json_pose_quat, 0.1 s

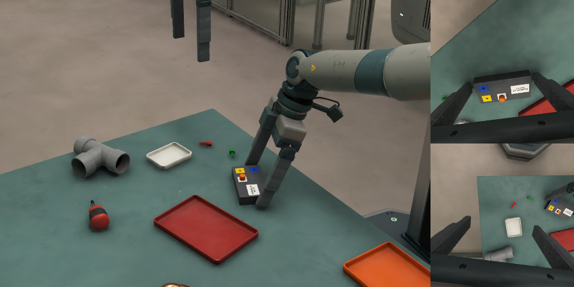R 651 -111 234, 0 0 -100, 0 100 0, 128. L 607 127 17, 33 -10 -94, 30 95 0, 128. Camera 1130 1082 767, -35 -78 -52, -91 41 0
{"right": {"position": [0.651, -0.111, 0.234], "rotation": [0.001, 0.000, -1.000, 0.001], "gripper": 0.128}, "left": {"position": [0.607, 0.127, 0.017], "rotation": [0.173, 0.149, 0.973, -0.027], "gripper": 0.128}}

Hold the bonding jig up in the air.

{"right": {"rotation": [0.001, 0.000, -1.000, 0.000]}, "left": {"position": [0.607, 0.128, 0.017], "rotation": [0.174, 0.149, 0.973, -0.027]}}
